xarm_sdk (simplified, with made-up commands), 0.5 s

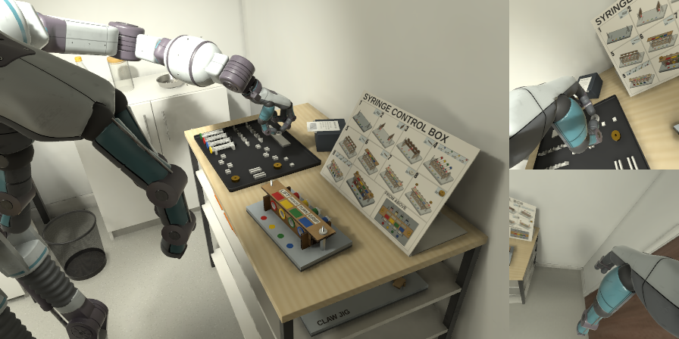R 591 -364 535, 0 0 -100, 100 0 0, 119, tips 21 -14 152, 30 130 154, 6 130 155. L 641 541 136, 1 2 -100, -78 -63 -2, 3, tips 24 -39 134, 27 -72 136, 9 -55 81. Base. Camera 769 -581 729, -16 82 -54, 99 15 -7
right.set_servo_cartesian([591.1, -364.0, 534.8, 179.9, -0.1, 90.1])
right.set_gripper_position(850)
right.move_thumb(21.3, -13.6, 151.9)
right.move_index(30.0, 129.6, 153.6)
right.move_middle(5.7, 130.3, 154.5)
left.set_servo_cartesian([640.8, 541.0, 135.8, -179.0, 0.4, -51.1])
left.set_gripper_position(25)
left.move_thumb(24.2, -39.4, 133.7)
left.move_index(26.8, -71.7, 136.2)
left.move_middle(8.6, -54.9, 80.9)
base.move(0.0, 0.0, 0.0)

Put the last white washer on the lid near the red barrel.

right.set_servo_cartesian([590.8, -363.9, 534.0, 180.0, -0.1, 90.1])
left.set_servo_cartesian([629.4, 416.5, 138.9, -179.5, 0.3, -52.0])
left.set_gripper_position(0)
left.move_thumb(24.5, -43.8, 132.0)
left.move_index(27.4, -67.6, 134.3)
left.move_middle(8.6, -54.9, 80.8)
base.move(-0.1, 0.0, 0.0)
